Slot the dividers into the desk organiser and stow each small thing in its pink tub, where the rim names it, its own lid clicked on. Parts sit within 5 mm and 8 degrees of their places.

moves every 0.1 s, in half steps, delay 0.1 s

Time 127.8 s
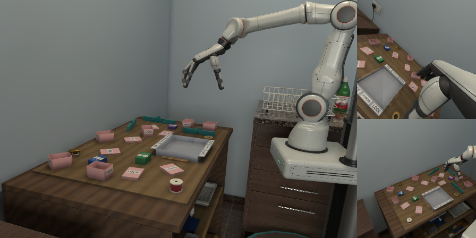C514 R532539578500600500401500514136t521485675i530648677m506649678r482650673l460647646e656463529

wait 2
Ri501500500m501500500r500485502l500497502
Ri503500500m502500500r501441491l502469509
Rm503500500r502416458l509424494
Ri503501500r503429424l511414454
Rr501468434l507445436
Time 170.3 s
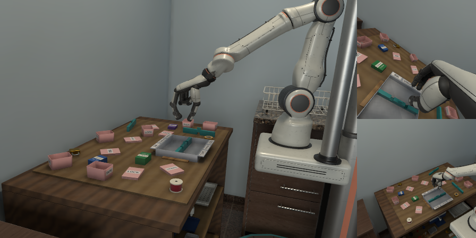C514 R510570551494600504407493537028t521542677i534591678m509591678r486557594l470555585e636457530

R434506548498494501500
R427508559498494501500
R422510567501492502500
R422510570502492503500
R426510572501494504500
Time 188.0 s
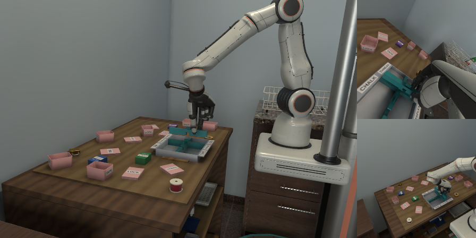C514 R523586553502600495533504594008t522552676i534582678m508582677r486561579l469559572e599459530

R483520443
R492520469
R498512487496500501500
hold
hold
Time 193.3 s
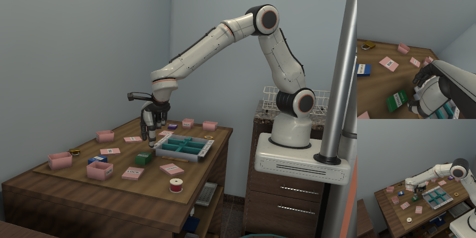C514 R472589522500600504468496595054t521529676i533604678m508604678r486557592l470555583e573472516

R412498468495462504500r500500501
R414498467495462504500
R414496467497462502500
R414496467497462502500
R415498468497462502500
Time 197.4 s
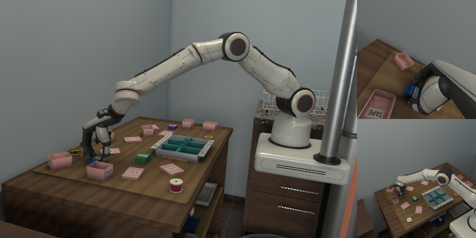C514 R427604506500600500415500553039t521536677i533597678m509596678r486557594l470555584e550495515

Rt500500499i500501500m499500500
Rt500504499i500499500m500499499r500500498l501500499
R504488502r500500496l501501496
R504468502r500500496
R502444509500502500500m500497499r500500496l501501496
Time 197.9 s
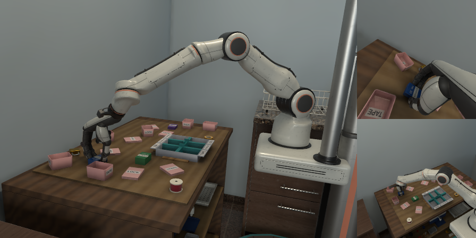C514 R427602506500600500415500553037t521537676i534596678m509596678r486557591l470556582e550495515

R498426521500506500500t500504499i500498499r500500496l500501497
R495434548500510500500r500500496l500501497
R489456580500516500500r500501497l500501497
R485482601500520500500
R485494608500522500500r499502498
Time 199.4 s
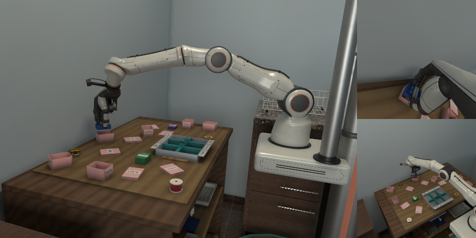C514 R417588573500600499449501586037t521537676i534595678m509595677r486559584l470558576e541508538

hold
R502496499503500500500
hold
hold
R509512498
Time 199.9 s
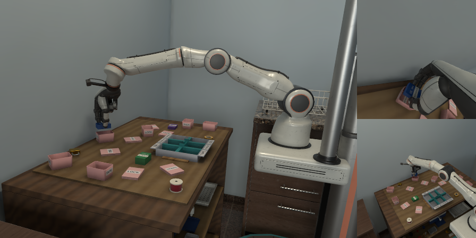C514 R416588574500600500450500587037t521537676i534595678m509595677r486559584l470558576e540509539

R514528499502500499500
R512532499
R504526499
R503514500
hold
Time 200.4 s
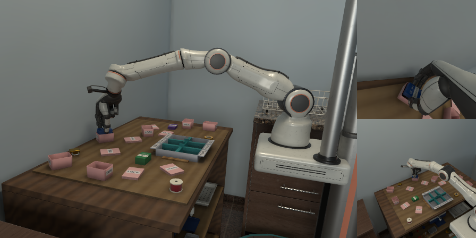C514 R418594574501600501450500587037t521537676i534595678m509595677r486559584l470558576e540509538

hold
hold
Rt501503500m500498500
Rt500501500i500499500m500499500
Rt500499500i500501500m500501500
Rt500499500i500502500m500502500
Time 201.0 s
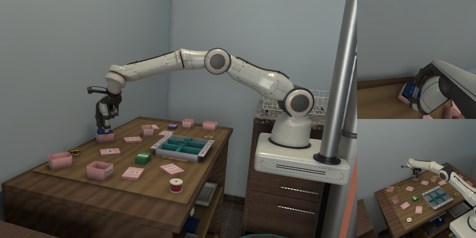C514 R418595574501600501450500587037t522537676i534595677m509595678r486559584l470558576e540509538

Rt500498500i500503500m500503500
Rt500498500i500503500m500503500
Rt500493500i500507500m500507500r500500503l500499502
Rt500488500i500512500m500512500r500501504l500498506
Rt500486500i500514500m500514500r500501505
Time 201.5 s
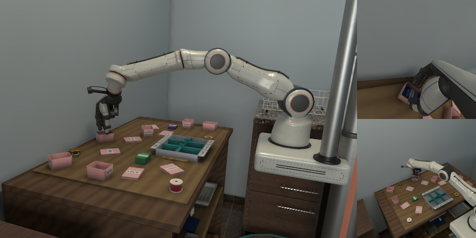C514 R418595574501600501450500587046t521533676i534600678m509600678r486559585l469557577e540509538

Rr500500503l501499505
Rr500500503
Rt500498500r500499502l501500502
Rr500499502
hold
Rr500499502
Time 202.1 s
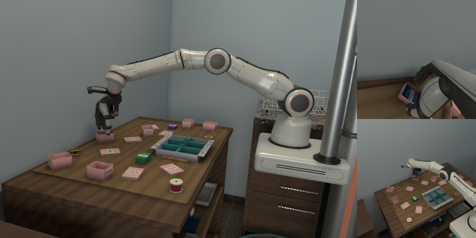C514 R418595574501600501450500587074t521519676i534614678m509614678r486558592l470555584e540509538

hold
R504494502r500499502
R510482510500496500500r500499501
R518472521500488500500
R530474535498478501500
R542482546498470501500
R547488557498466501500
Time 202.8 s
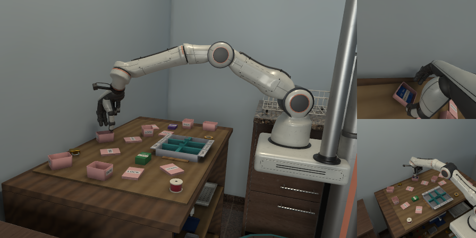C514 R421591578501600501442500582074t521519676i534614678m509614678r486557594l470556584e545501541

R548494559500464500500
R548498559500464500500
R551498559498464501500
R547496557497466500500
R545498554497466500500
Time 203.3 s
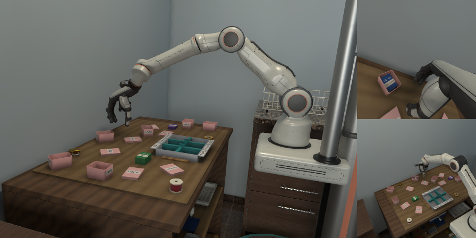C514 R434590593501600501418500557074t521519676i534614678m509614678r486557594l470556584e557487551

R542498551498468501500
R540498548498472501500
R540498548498472501500
R538498549498470501500
R539498550497470500500
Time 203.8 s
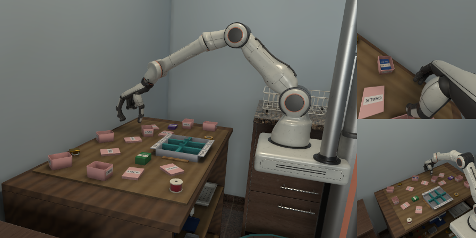C514 R445590607501600502404500530074t521519676i534614678m509614678r486557594l470556584e564483560

R543498552497466500500
R545498554498464501500
R547496557498464501500
R547498557497464500500
R547500557497462500500
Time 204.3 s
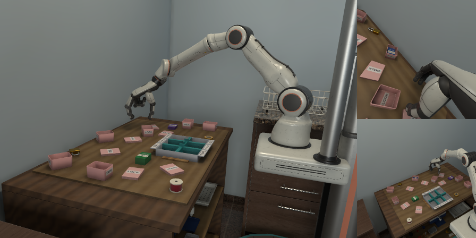C514 R457590622500600502400500497074t521519676i534614678m509614678r486557594l470556584e568485570

R547502555497464500500
R540504548497470500500
R532506536497478500500
R519506519498488497500
R506502505499496498500
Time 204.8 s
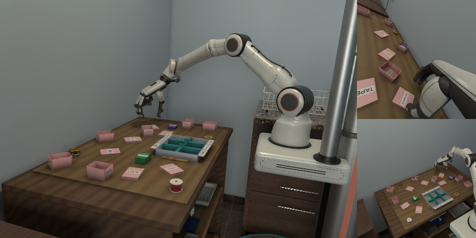C514 R467590635499600501405499469074t521519676i534614678m509614678r486557594l470556584e569493582

R502498499
hold
hold
hold
R500498497
R499498496
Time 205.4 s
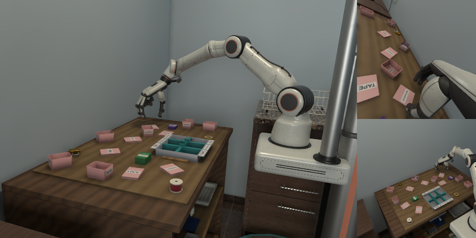C514 R469591636500600500406500466074t521519676i534614678m509614678r486557594l470556584e569495583

hold
hold
hold
R508516494
R512534489500498500500
R508548491
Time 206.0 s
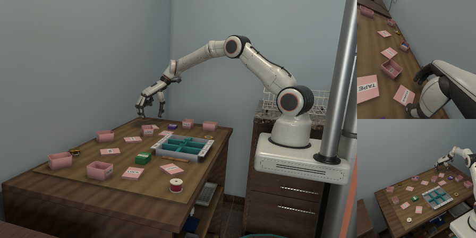C514 R469592635500600500406500466074t521519676i534614678m509614678r486557594l470556584e569495583

R503552498
R502546499
R502534499
R502520499
R502512499
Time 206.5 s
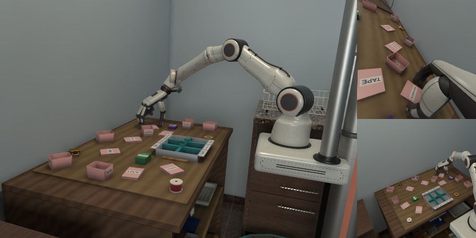C514 R470605635500600500406500465074t521519676i534614678m509614678r486557594l470556584e567499585

R503510498
hold
R503510498
Ri500500501m499501501
Rt500503501i500497501m499498501
Rt500505500i500495500m500496500
Ri500495500m500495500
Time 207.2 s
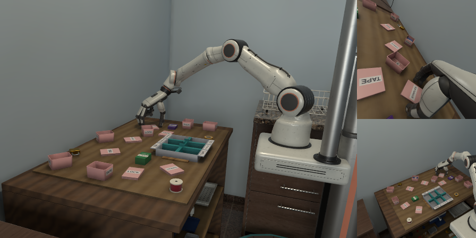C514 R470606635500600500406500465074t521518677i534613678m509613678r486557594l470556584e567499585

Ri500495500m500495500
Rt500505500i500495500m500495500
Ri500495500m500495500
Rt500505500i500494500m500495500
Rt500506500i500494500m500495500
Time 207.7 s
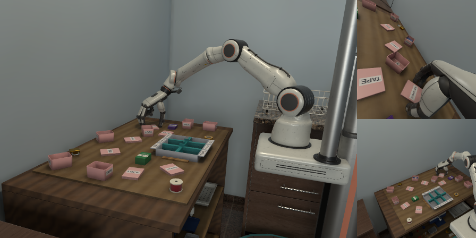C514 R470606635500600500406500465066t521519677i534609678m509606678r486557594l470556584e567499585

Rm500495500
Ri499494500m500495500
Rt500506500i499493500m500495500
Rt500507500m500495500
Rt500502500i500492500m500501500
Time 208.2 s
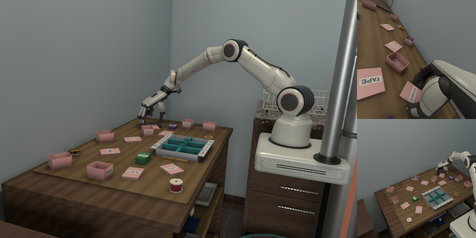C514 R469605634500600500406500465060t521520677i534604679m509599678r486557594l470556584e567499585

Ri500493500
Ri500492499
Ri500491499
Rt500505500i500496499m500499500
Rt500507499i499496499m500497499r500501497l500500498
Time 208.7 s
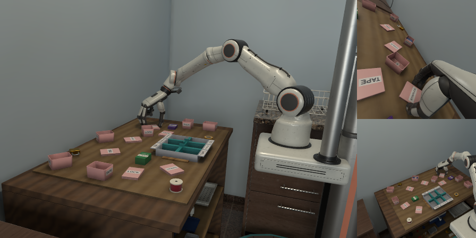C514 R469605635500600500406500465057t521520677i534598679m509600678r486557594l470556584e567499585

Rr500500496l500500497
R504510499r500500496l501500496
R504504499m500499500r500500496l501501497
R504486499
R503462498t501506500r500501497l500501498
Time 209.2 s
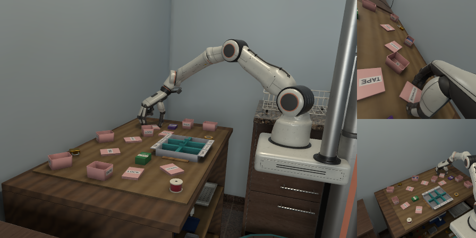C514 R470605634500600500406500465056t521521676i534598679m509598678r486557589l470556580e567499585

R497430490500506500500
R489418481500512500500
R474438465498522501500
R463466450498532501500
R457488442498536501500
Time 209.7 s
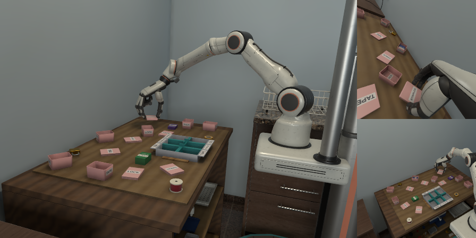C514 R465590629499600499403499478056t521521677i534598679m509599678r486558587l470557578e570490579

R457494442500536503500
R456496440500538503500
R457498442500538503500
R460500442500534503500
R461498447501532504500
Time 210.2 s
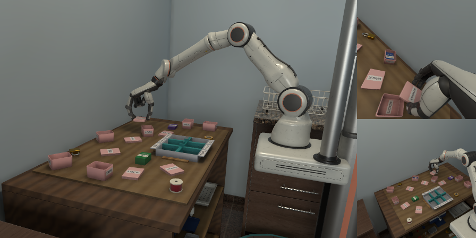C514 R453589614497600498401498514056t521521677i534598679m509599678r486558587l470557578e568482566

R466498453501530504500
R469498458501526502500
R473498460501524502500
R472498461502524503500
R473498463501522502500
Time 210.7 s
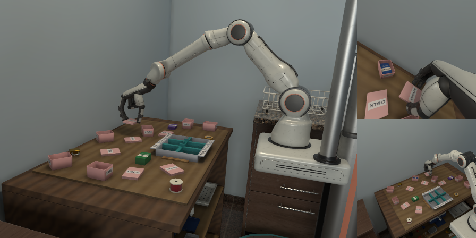C514 R444589602494600498408495539056t521521677i534598679m509599678r486558587l470557578e566481557

R473500463501522502500
R473500463501524502500
R470498460501526502500
R467498455501530502500
R463500450502532503500
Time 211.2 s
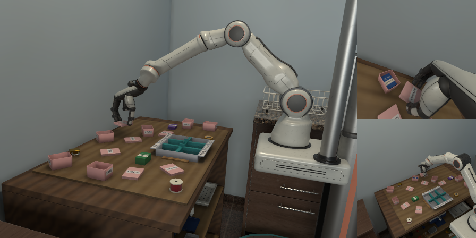C514 R436589592492600499418494557056t521521677i534598679m509599678r486558587l470557578e561482550

R460498445502536503500
R459498444502536503500
R459500444502536503500
R466502453501530502500
R473500463501524502500
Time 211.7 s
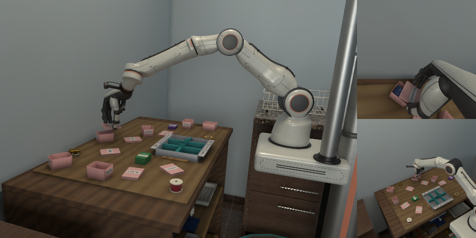C514 R423589577489599503445491583056t521521677i534598679m509599678r486558587l470557578e551491540

R487498479503514500500
hold
hold
hold
hold
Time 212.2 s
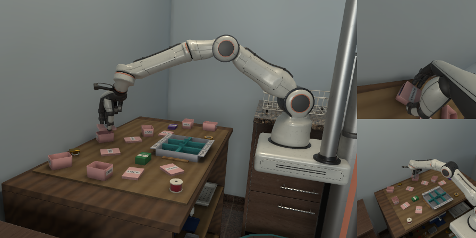C514 R421589573489599506452490587056t521521677i534598679m509599678r486558587l470557578e547497536

hold
R502498503
hold
R502498503
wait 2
R494510509
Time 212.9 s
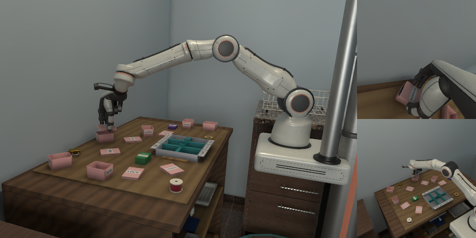C514 R420589573490599506452490587056t521521677i534598679m509599678r486558587l470557578e547497536

R489522515501498502500
R492528513
R498518507
R495508504
R491502504499500498500
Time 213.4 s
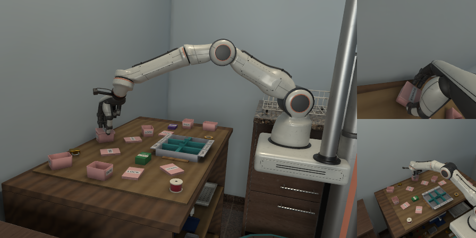C514 R418594576489599506451489587056t521521677i534598679m509599678r486558587l470557578e545501538

R491502504496500491500
R495508504494500485500
R497508502495500486500
R501506502496500491500
R503504500
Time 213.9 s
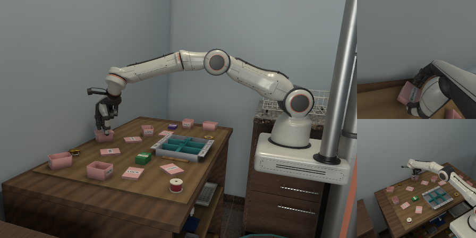C514 R416596576499600502451498587056t521521677i534598679m509599678r486558587l470557578e540510539

hold
hold
R503502498499500498500t501503500i500498500
R505500496497500500500t501500500i500499500m500499500
R505500494t500499500i500501500m500501500
R507498492t500498500i500502500m500502500
